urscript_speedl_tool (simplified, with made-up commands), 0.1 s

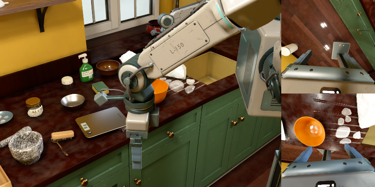R 133 719 1507, 7 98 -18, 64 9 76, 110. L -6 525 609, 0 100 0, 11 0 99, 110. Camera 909, 0 52 86, 100 1 0

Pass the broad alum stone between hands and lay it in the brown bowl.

right: speedl(in_tool([0.044, 0.151, 0.160, -0.07, -0.01, 0.45]), a=5)
right: rq_move(0)
left: speedl(in_tool([0.000, 0.000, 0.000, 0.00, 0.00, 0.00]), a=5)
left: rq_move(0)
